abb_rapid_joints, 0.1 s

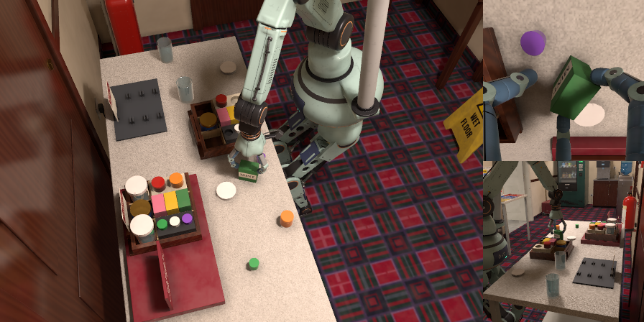R joints -42 26 116 -11 32 -10, 303 296 69, 0 0 -100, 48 88 0, 69, tips 0 -42 146, 37 21 147, -37 21 147. Torso joints 255. Base. Camera 502 1058 1260, -12 -54 -83, -97 23 0
MoveAbsJ [-42.1,25.7,116.1,-10.9,32.0,-10.5], vmax, fine, tool0;
g_MoveTo 68.8;
Set_thumb [0.0,-41.6,146.4];
Set_index [37.0,21.2,146.8];
Set_middle [-37.2,21.3,146.6];
Set_torso [255.0];
Set_base [0.0,0.0,0.0];

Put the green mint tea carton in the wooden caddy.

g_MoveTo 53.2;
Set_thumb [0.0,-29.6,146.4];
Set_index [30.0,17.2,146.8];
Set_middle [-30.2,17.3,146.6];
Set_base [0.1,0.0,0.0];
